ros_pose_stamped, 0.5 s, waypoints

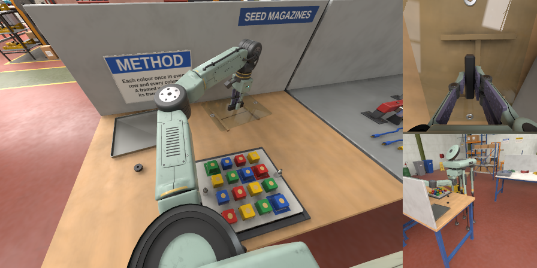R 760 -312 90, 1 0 -100, 98 21 1, 18. Base. Camera 234 -17 497, 66 -14 -74, -21 -98 0
pose: {position: {x: 0.7595, y: -0.3123, z: 0.0898}, orientation: {x: 0.629, y: 0.777, z: 0.003, w: 0.002}}
gripper: {position: 0.0178}
base: {forward: 0.0000, left: 0.0000, turn_left: 0.000}

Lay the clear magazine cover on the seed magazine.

pose: {position: {x: 0.5803, y: -0.2262, z: 0.1113}, orientation: {x: 0.688, y: 0.726, z: 0.001, w: 0.001}}
gripper: {position: 0.0075}
base: {forward: -0.0001, left: 0.0003, turn_left: 0.000}
